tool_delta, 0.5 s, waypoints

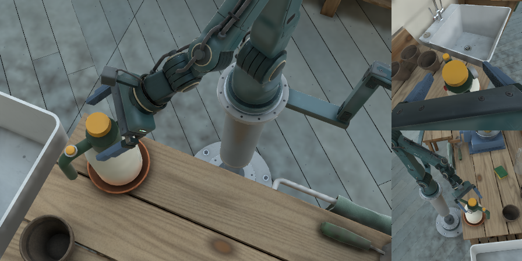R -187 762 314, -75 63 -19, -25 0 97, 110. Camera 1003, 0 93 37, 100 0 0

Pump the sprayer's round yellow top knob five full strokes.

R512499495498507501456
